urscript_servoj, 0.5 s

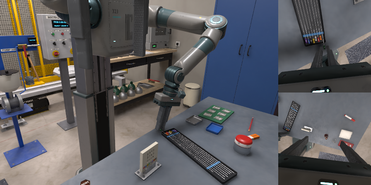R joints -24 126 20 100 122 -77 20, 531 -491 436, 0 0 -100, 0 -100 0, 128. L joints 85 7 -128 110 -110 43 -92, 402 -59 23, -10 -22 -97, -38 -89 24, 16. Torso joints 864. Camera 753 -735 490, -54 76 -36, 81 58 2
servoj([-0.4155, 2.2064, 0.3406, 1.7461, 2.1238, -1.3397, 0.3515]) # right
rq_move(0) # right
servoj([1.4818, 0.1220, -2.2326, 1.9259, -1.9272, 0.7426, -1.6097]) # left
rq_move(223) # left
set_torso([0.864])

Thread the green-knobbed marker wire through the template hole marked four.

servoj([1.4772, 0.1187, -2.2334, 1.9196, -1.9268, 0.7415, -1.6119]) # left
rq_move(244) # left
